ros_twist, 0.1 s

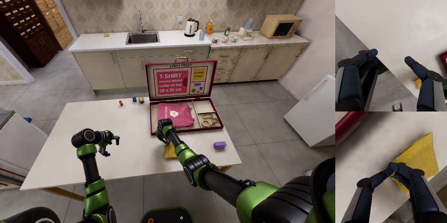R 583 -48 31, -18 -29 -94, -50 -79 34, 0, tips 0 -3 143, 12 3 144, -12 5 146. L 502 294 183, 0 0 -100, 76 -65 0, 59, tips 0 39 145, 12 -37 146, -12 -37 146. Base. Head -6 49. Camera 112 -7 937, 65 -7 -75, -10 -100 0

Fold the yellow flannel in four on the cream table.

right_twist: {linear: {x: 0.005, y: 0.009, z: 0.000}, angular: {x: 0.00, y: 0.00, z: 0.00}}
right_gripper: {position: 0.029}
right_thumb: {thumb_x: 0.000, thumb_y: -0.057, thumb_z: 0.006}
right_index: {index_x: 0.000, index_y: 0.036, index_z: 0.006}
right_middle: {middle_x: 0.000, middle_y: 0.045, middle_z: 0.006}
left_twist: {linear: {x: 0.000, y: 0.000, z: 0.000}, angular: {x: 0.00, y: 0.00, z: 0.00}}
left_gripper: {position: 0.059}
left_thumb: {thumb_x: 0.000, thumb_y: 0.000, thumb_z: 0.000}
left_index: {index_x: 0.000, index_y: 0.000, index_z: 0.000}
left_middle: {middle_x: 0.000, middle_y: 0.000, middle_z: 0.000}
cmd_vel: {linear: {x: 0.000, y: 0.000}, angular: {z: 0.00}}
head: {pan: 0.00, tilt: 0.00}
